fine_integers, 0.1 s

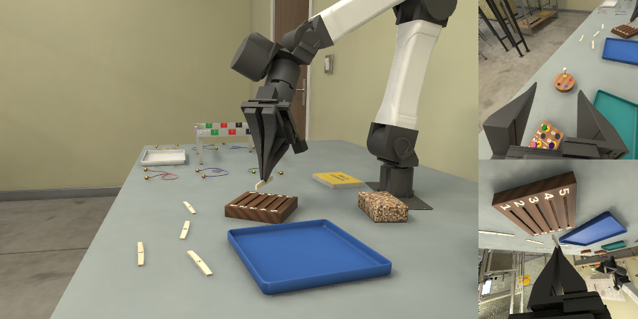R 328 -161 73, 26 61 -75, -92 39 -1, 2. L 321 372 124, 63 -64 -45, -77 -58 -26, 75. Camera 342 460 217, 5 -98 -19, -100 -5 -1
32795,-16140,7275,-13732,20704,5138,183,32079,37164,12375,21137,-12784,14828,7500

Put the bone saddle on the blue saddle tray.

31950,-12582,7611,-13229,21016,4863,0,32080,37164,12374,21137,-12784,14829,7500
